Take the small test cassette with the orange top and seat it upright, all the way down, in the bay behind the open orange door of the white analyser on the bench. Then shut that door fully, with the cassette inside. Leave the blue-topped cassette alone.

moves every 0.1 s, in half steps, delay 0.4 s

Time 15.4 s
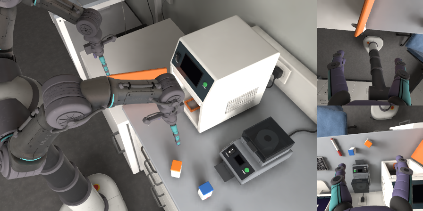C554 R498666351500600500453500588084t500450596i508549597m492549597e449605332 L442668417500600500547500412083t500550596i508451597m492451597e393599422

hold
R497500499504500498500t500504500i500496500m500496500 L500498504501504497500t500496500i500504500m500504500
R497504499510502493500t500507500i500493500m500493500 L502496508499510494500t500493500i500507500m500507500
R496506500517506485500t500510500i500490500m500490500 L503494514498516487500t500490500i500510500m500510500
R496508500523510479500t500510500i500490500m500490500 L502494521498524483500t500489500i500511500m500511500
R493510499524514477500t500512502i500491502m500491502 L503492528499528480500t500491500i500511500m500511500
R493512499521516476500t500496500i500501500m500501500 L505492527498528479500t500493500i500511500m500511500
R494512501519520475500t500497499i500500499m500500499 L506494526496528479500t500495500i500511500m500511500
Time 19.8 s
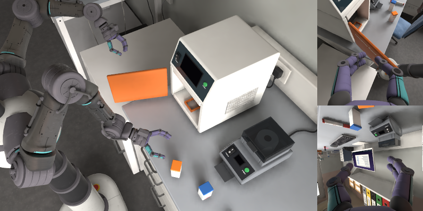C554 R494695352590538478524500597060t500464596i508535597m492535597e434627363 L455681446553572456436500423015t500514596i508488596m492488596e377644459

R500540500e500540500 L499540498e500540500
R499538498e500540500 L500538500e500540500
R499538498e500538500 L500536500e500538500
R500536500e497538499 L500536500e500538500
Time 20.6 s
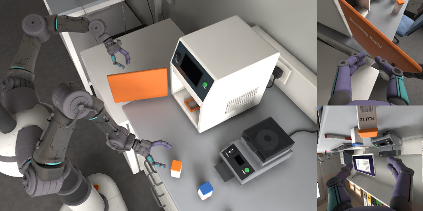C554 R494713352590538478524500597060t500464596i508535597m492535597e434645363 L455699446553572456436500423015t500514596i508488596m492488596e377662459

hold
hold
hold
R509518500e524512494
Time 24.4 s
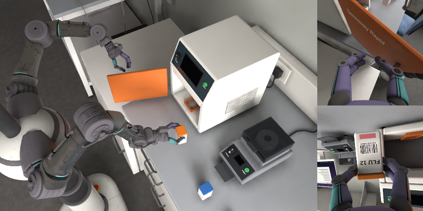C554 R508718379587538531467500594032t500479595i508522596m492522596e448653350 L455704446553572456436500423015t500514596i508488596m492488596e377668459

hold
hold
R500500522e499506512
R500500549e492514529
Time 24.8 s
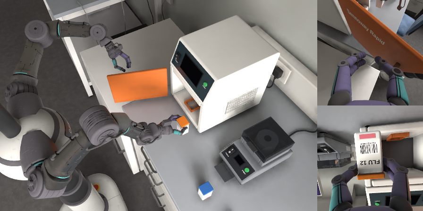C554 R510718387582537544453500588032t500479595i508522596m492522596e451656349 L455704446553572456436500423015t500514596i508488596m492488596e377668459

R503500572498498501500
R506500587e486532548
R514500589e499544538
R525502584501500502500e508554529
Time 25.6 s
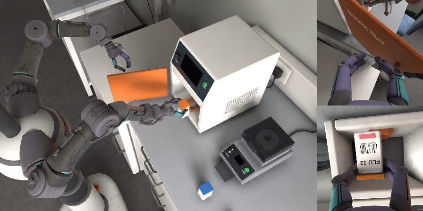C554 R511719407581538544452500588032t500479595i508522596m492522596e449663359 L455704446553572456436500423015t500514596i508488596m492488596e377668459

R521500514e501538511
R511502508500498500500e499524507
R504508503e502516504
R500512500
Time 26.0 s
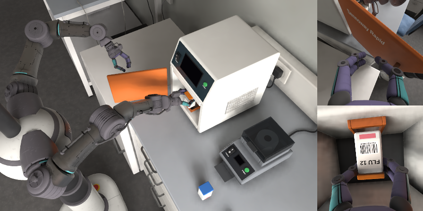C554 R519719419581539544452499588032t500479595i508522596m492522596e451676364 L455704446553572456436500423015t500514596i508488596m492488596e377668459

R502516499t500537474i500465481m500465481
R502518499
R499522498
R497526499
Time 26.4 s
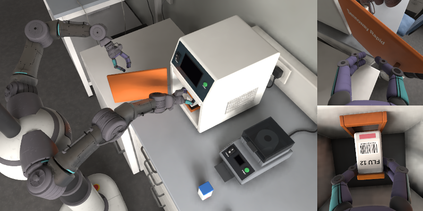C554 R521721421580539545451499587032t500479595i508522596m492522596e451682365 L455704446553572456436500423015t500514596i508488596m492488596e377668459

R498532501
R498534501t500538473i500466483m500466483
R498528501
R498526501
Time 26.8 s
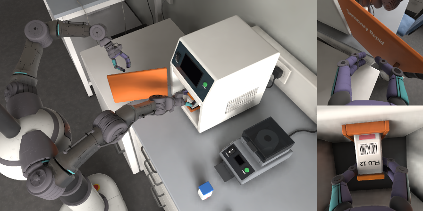C554 R522723421581538545452500587032t500479595i508521596m492521596e451685365 L454703446553572456436500423015t500514596i508488596m492488596e377668459

hold
hold
R498512501t500532482i500473489m500473489
R498500501t500513497i500490498m500490498
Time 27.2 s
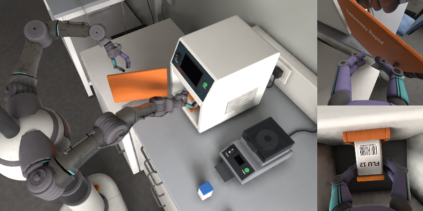C554 R522725421581537545452500588032t500479595i508521596m492521596e451687365 L454703445553572456436500423015t500514596i508488596m492488596e377668459

R498500501499500503500t500499500i500500501m500500501
R498500501i500501500m500501500
hold
Rt500501500i500501500m500501500
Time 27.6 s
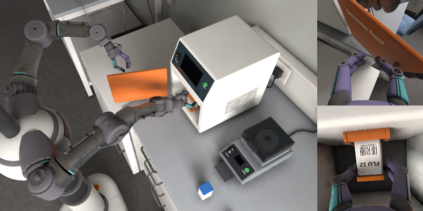C554 R522725421581538545452499587032t500478595i508521596m492521596e451687365 L454704446553572456436500423015t500514596i508488596m492488596e377668459

Rt500499500i500503500m500503500
Rt500494500i500507500m500507500
Rt500490500i500509500m500509500
hold
Rt500496501
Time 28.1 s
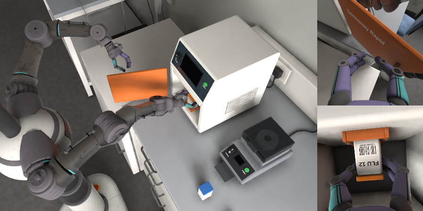C554 R522725421581538545452499588037t500475595i508523597m492523597e451686365 L455704446553572456436500423015t500514596i508488596m492488596e377668459

R496498497 L500502496
R486498489 L502508481
R471494479t500501500e504446487 L503510471
R459490467e505430475 L504506469
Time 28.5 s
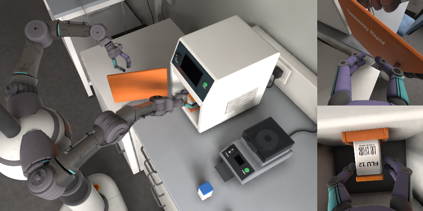C554 R522725421581538545452499587052t500467595i508530597m492531597e451686365 L455704446553572456436500423015t500514596i508488596m492488596e377668459

R448484455500502500500e502424472 L503500471499500498500
R445480436500506500500 L502498472498496496500
R448480419500512500500 L501500470497492495500
R460480408500522500500 L502500461495490494500
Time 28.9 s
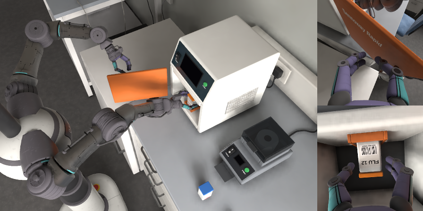C554 R520725419581539545452499588055t500466596i508532597m492532597e451680364 L455705443553572456436500423015t500514596i508488596m492488596e377668459

R474480405498530501500 L508500449494486492500
R489482403498534501500 L514500439492482488500
R500484399500532500500 L522500433491480487500
R510484401500528500500 L531500428491478487500
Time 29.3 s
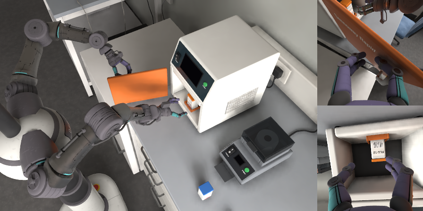C554 R508720405583538541456499590054t500467596i508532597m492532597e451663357 L456705436556570456438500421015t500513596i508488596m492488596e377666458

R516486404500524500500 L541500425492476484500
R520490416500516500500 L548500431493474481500
R519492432500510500500 L555500436493474481500
R516494452 L563500443493476481500
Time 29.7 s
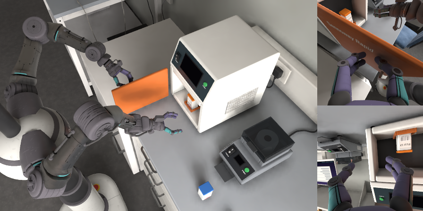C554 R505716384590538521478499597054t500467596i508532597m492532597e448653351 L459705424567563460449500414015t500513596i508488596m492488596e380660454

R509496469 L568500452493476481500
R504498487 L568500461495476482500
L568500470496478484500
R500500500 L567500477498480483500
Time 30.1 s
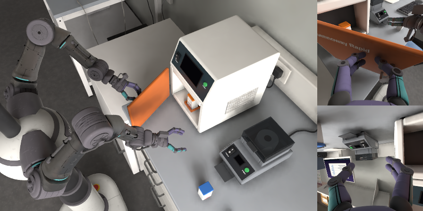C554 R509714367592538510490499599054t500467596i508532597m492532597e449649343 L468705411579553469463500407015t500513596i508488596m492488596e395647435

L563502483499480485500
L558500491498482487500e534536460
L554500495498484487500e529538478
L549500500499484489500e527538486
